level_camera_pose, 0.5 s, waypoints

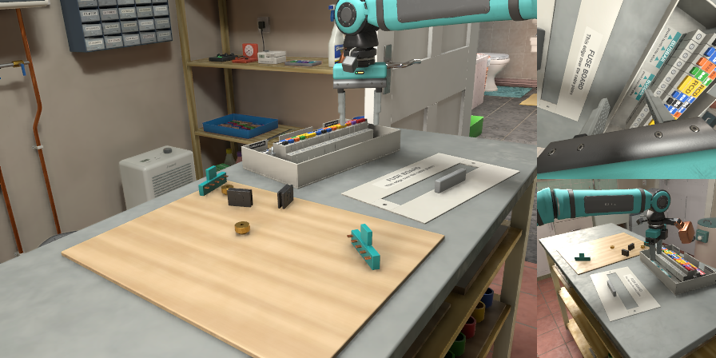R 187 265 1046, 0 100 0, -98 0 18, 61. Base. Camera 377, -2 35 94, 100 6 0
R547566511500600500402500518061 B500500500

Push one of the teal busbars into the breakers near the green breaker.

R542566479500600500409500458061
